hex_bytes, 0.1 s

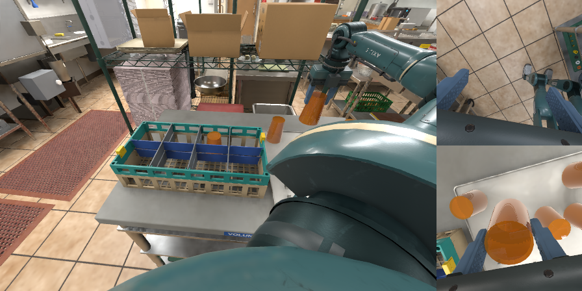R 365 290 572, 2 99 12, 100 -1 -10, 59. L -550 261 -144, 0 100 0, 71 0 71, 110. Base. Head -45 42. Camera 517, 0 67 74, 100 0 0

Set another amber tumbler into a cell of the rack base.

79A6EA799800800800841800800800800800800000800800800800800
